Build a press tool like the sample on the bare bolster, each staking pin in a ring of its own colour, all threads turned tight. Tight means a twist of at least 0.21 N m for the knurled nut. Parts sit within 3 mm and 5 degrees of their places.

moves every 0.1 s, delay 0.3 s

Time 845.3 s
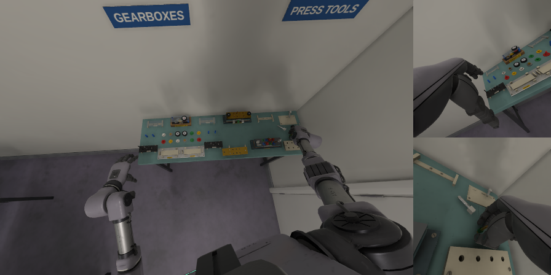C569 R646729343501600503528496596021t514529624i522564625m505564626r489540566l473537559e604633263 L411676277501597523510523403096t515512623i526395624m505394625r484394622l460398603e442650169

Rt500505500i500495500m500494500
Rt500505500i500495500m500494500
Rt500499500i499494500m500499499
Ri499494499
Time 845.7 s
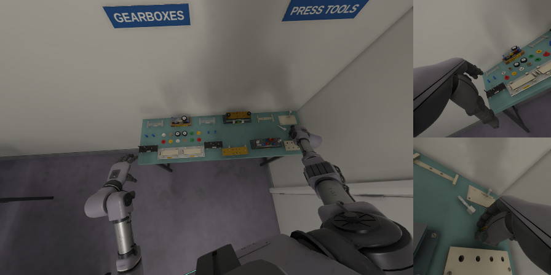C569 R646730344501600503527497596009t515535625i522559625m505558626r489540566l473537559e604634264 L411677275501597523511523403096t515512623i526395624m505394625r484394622l460398603e443651168

Rt500508498i500498499m500495498
Rt501514496i500499499m500493498r500500498l500501498
Rm500494498r500500497l500500497
Rt501511497i500497499r500500497
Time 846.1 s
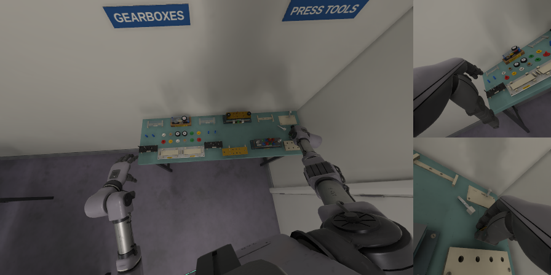C569 R646730344501600503527496596006t515534625i521554626m505556626r489540566l473537559e604634264 L411677275501597523511523403096t515512623i526395624m505394625r484394622l460398603e443651168

Ri500496498m500493497r500500497l500500498
Rr500500497l500500498
hold
R499498500500499500500r500501497l500501498
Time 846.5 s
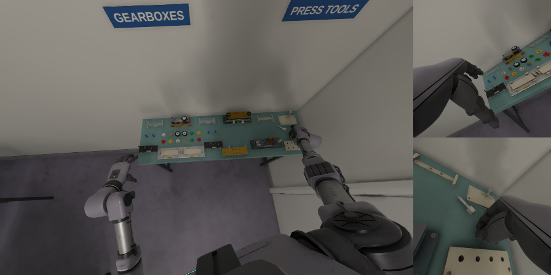C569 R646730344501600503527497596004t516537625i521555626m505556626r489540563l473537556e604634264 L411677275501597523511523403096t515512623i526395624m505394625r484394622l460398603e443651168

R498489500500498500500l500501498
R496480499500496500500t500511496m500492497r500501497l500501498
R488479496500490500500r500501498l500501498
R479483495500484500500t500513496i500496499m500492496
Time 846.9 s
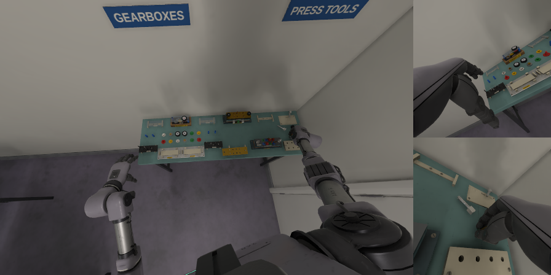C569 R646729344501600503527497596003t516537625i521554625m505556626r489541559l473538554e605634264 L411677275501597523511523403096t515512623i526395624m505394625r484394622l460398603e443651168

R474488494500481501500m500491496r500501499l500501499
R473488494500480501500t501513496l500501499
R474488493500480501500i500495498
R474488494500480500500
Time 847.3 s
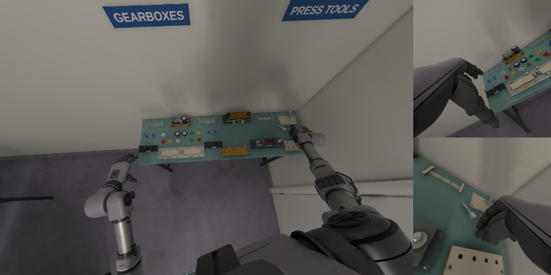C569 R641721342501600503516497599003t515537625i521555625m505556627r488542557l472539552e612633251 L411676277501597523510523403096t515512623i526395624m505394625r484394622l460398603e442650169

R474489494500481501500
R473488494500480501500
R474488493500480501500
R475488494500480500500
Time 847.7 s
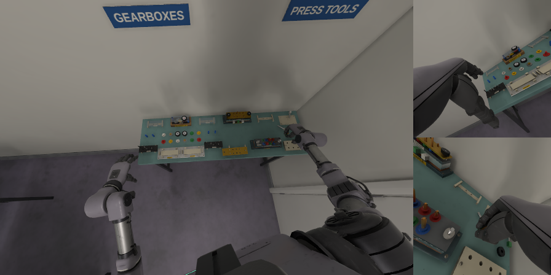C569 R631717340500600503487497599003t515537625i521554625m505556627r488543556l472540551e620630246 L411677275501597523511523403096t515512623i526395624m505394625r484394622l460398603e443651168

R474489494500480501500
R474489494500480501500
R475489494500481501500
R475488494500481500500
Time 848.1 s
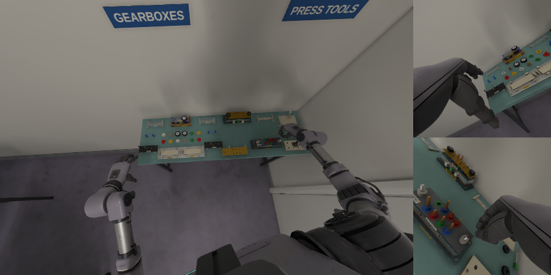C569 R620713337499600503460497592003t515537625i521554625m505556627r488543556l472540551e625626244 L411677275501597523511523403096t515512623i526395624m505394625r484394622l460398603e443651168

R475488495500480500500
R474489494500480501500
R474491495500481501500
R475494494500481500500
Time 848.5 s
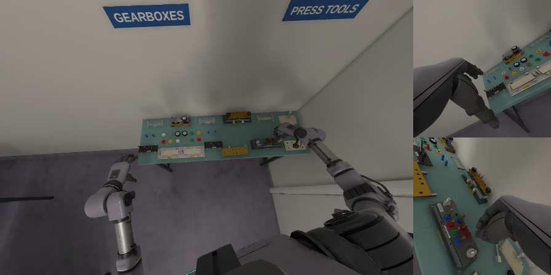C569 R609707334498600503437496578003t515537625i521554625m505556627r488543556l472540551e626622243 L411676277501597523510523403096t515512623i526395624m505394625r484394622l460398603e442650169

R476506494499482500500
R479517495499484500500
R486525497500490501500
R494526499
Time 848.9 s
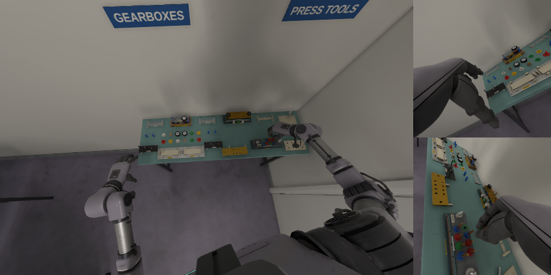C569 R599704332497600503418496557003t515537625i521554625m505556627r488543556l472540551e627623246 L411677275501597523511523403096t515512623i526395624m505394625r484394622l460398603e444651168

R499518499500499500500
hold
hold
R501500500
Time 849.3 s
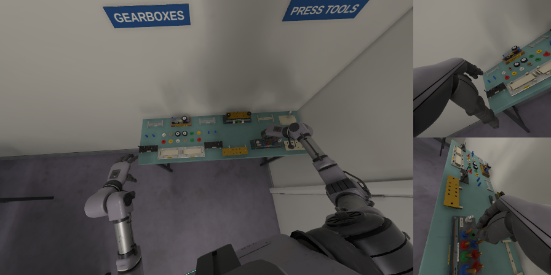C569 R593713331496600502410496543003t515537625i521554625m505556627r488543556l472540551e618631249 L411677275501597523511523403096t515512623i526395624m505394625r484394622l460398603e444651168

hold
R501504499503500499500
R501506499505500498500t500513496i500496499m500490495
R501508498504500498500
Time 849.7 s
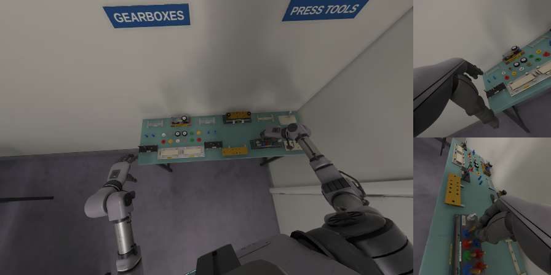C569 R593715331496600502410496543003t515537625i521554625m505556627r488543556l472540551e616632249 L411677275501597523511523403096t515512623i526395624m505394625r484394622l460398603e443651168

R500507499
hold
R500502500
hold
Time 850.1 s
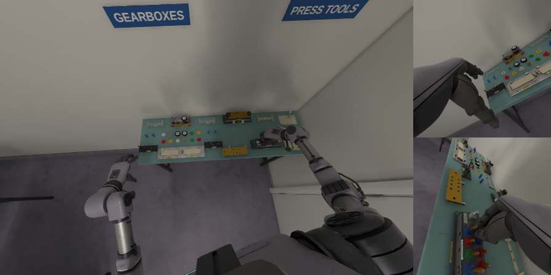C569 R593716330499600507410496544003t515537625i521555625m505556627r488543556l472540551e615632247 L411676277501597523510523403096t515512623i526395624m505394625r484394622l460398603e442650169

hold
Rt500509497i500497499m500493497
Rt500503499i500499500m500498499
Rt500499500i500501500m500501500
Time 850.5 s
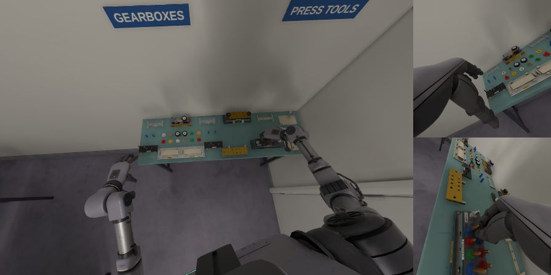C569 R593718330499600507410496543003t515537625i521554625m505556627r488543556l472540551e615633248 L411677275501597523511523403096t515512623i526395624m505394625r484394622l460398603e443651168

hold
Rt500499500i500501500
Rt500499500i500501500m500500499
Rt500497500i500503500m500503500
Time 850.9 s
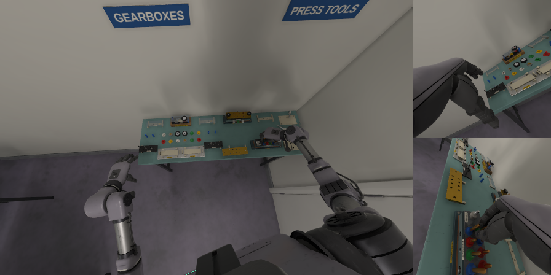C569 R593718330499600507410496543006t515536625i521555626m505558627r488543556l472540551e615633248 L411677275501597523511523403096t515512623i526395624m505394625r484394622l460398603e443651168

Rt500493500i501507500m500507499r500499503l500499502
Rt500493500m500506499r500498506l500499504
Rt500495499i500503500m500502499r500497507l500499504
R500499500r500499505l500499505
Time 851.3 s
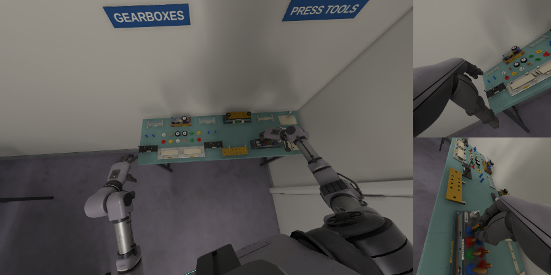C569 R593718330499600507410496543010t515534625i521558626m505560627r488543556l472540551e615633248 L411677275501597523511523403096t515512623i526395624m505394625r484394622l460398603e444651168

R500491500t500500499m500498500r500500504l500499504
R501481500t500502500l500499504
R501476500
R500477500t500502501r500500501
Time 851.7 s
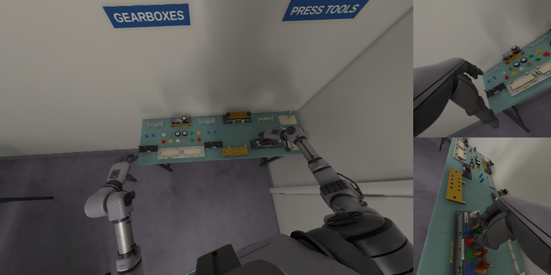C569 R593718330499600507410496543019t515529624i522562626m505563626r489540564l473538557e615633248 L411677275501597523511523403096t515512623i526395624m505394625r484394622l460398603e444651168

R499485500
R500494500
hold
hold
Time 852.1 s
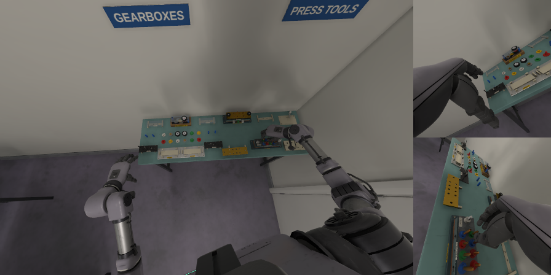C569 R593708330499600507410496543017t515531625i522562626m505562626r489540566l473538560e622629246 L411677275501597523511523403096t515512623i526395624m505394625r484394622l460398603e443651168

R493497498500504500500
R486495496500509500500t500499500i500501500m500501500
R476500492499515500500t500496500i500504500m500504500
R471507490499519500500t500492500i501508500m500508500
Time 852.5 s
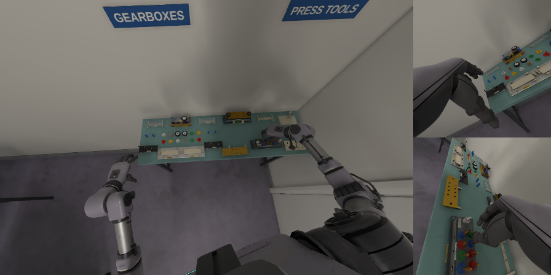C569 R593708330499600507410496543016t515531625i522562626m505562626r489540566l473538560e623627246 L411677275501597523511523403096t515512623i526395624m505394625r484394622l460398603e443651168

R466511489499521500500t500490500i501510500m500510500
R466512489499521500500t500489500i501511500m500511500
R467512490499521500500t500489500i501511500m500511500
R467511490499521500500t500489500i501510500m500511500
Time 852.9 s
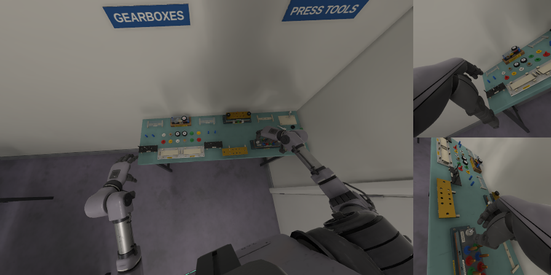C569 R583708327500600506421497562028t515526625i522568626m505568626r489540566l473538560e620632238 L411677275501597523511523403096t515512623i526395624m505394625r484394622l460398603e443651168

R467511489499521500500t500490500i501509500m500509500
R467511490499521501500
R468511490499520501500
R468512490499520500500
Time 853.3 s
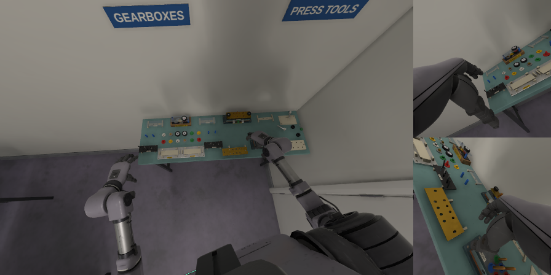C569 R570713322501600503443498582055t515512625i524582626m505582626r489540566l473538560e604644227 L411677275501597523511523403096t515512623i526395624m505394625r484394622l460398603e444651168

R468512489499521500500
R469513490499520500500
R475515492500516500500
R482516495500511500500
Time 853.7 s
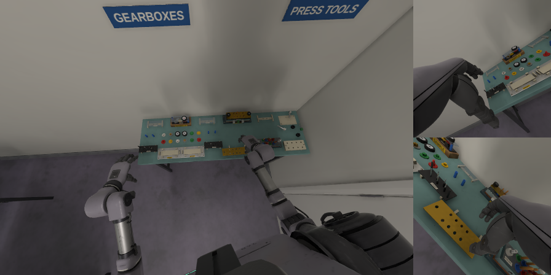C569 R556718318500600501470499595064t515507625i524586626m505586626r489540566l473538560e583651218 L411677275501597523511523403096t515512623i526395624m505394625r484394622l460398603e444651168

R491512497500506500500
R497504499500502500500
hold
hold
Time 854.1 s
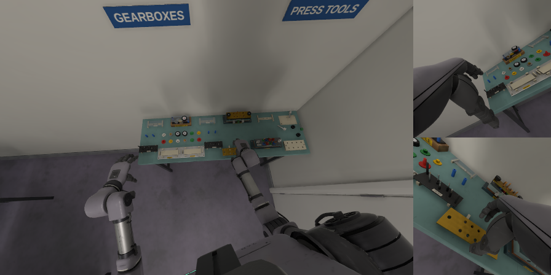C569 R547724315500600500490500600064t515507625i524586626m505586626r489540566l473538560e566653214 L411677275501597523511523403096t515512623i526395624m505394625r484394622l460398603e444651168

R500508499
R500514499
R500515500
R500511500
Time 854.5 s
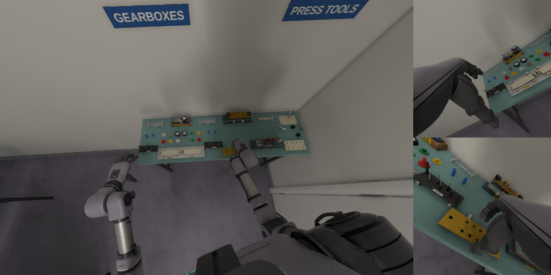C569 R547724315500600500491500600064t515507625i524586626m505586626r489540566l473538560e565653214 L411677275501597523511523403096t515512623i526395624m505394625r484394622l460398603e443651168

R501506500
hold
R500501500
Ri500499500m500498500
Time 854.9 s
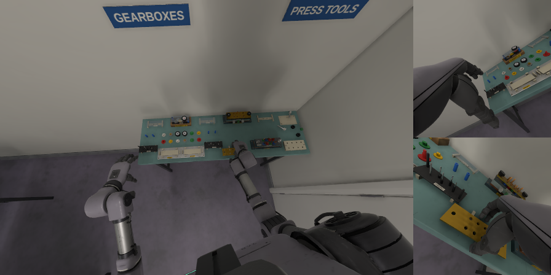C569 R546730314500600500491500600064t515507625i524586626m505586626r489540566l473538560e565654216 L411677275501597523511523403096t515512623i526395624m505394625r484394622l460398603e444651168

Rt500504500i500496500m500495500
Rt500507500i499492500m500491500
Rt500510500i499490500m500490500
Rt500510500i499489500
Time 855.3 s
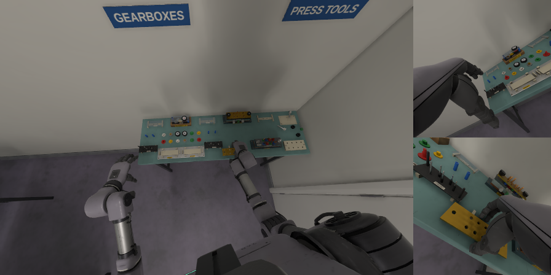C569 R547730314500600500491500600063t515507625i524585626m505585626r489540566l473538560e565654216 L411677275501597523511523403096t515512623i526395624m505394625r484394622l460398603e444651168

Rt500510500i500495500m500499500
Rt500507498i500497499m500495498
Rt502522495i499489498m500488496r500500497l500500498
Rt503536489i498481495m500480493
